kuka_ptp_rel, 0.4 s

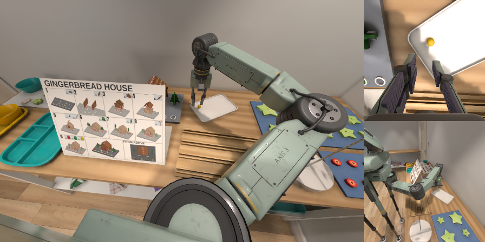R joints 47 101 -79 101 -76 99 -130, 714 44 929, 0 0 -100, 12 -99 0, 28. Torso joints 616. Base. Head 13 50. Camera 231 17 1341, 63 14 -77, 22 -98 0

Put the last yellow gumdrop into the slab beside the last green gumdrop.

PTP_REL {A1 -1.58, A2 -0.79, A3 -1.65, A4 -5.26, A5 -1.83, A6 -0.35, A7 -4.09}
